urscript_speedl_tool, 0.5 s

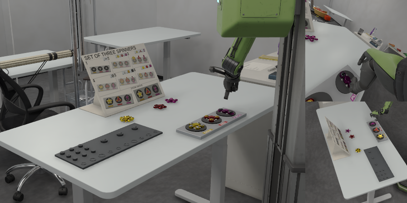R 330 568 1783, -5 99 16, 32 -14 94, 28, tips 16 17 107, 16 77 108, 6 43 74, -10 41 66. Camera 668, 0 32 95, 100 0 0

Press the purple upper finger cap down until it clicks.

speedl(in_tool([-0.008, -0.036, -0.085, -0.52, -0.08, 0.26]), a=5)
rq_move(181)
set_thumb([0.000, 0.000, 0.000])
set_index([0.000, 0.000, 0.000])
set_middle([0.000, 0.000, 0.000])
set_ring([0.000, 0.000, 0.000])
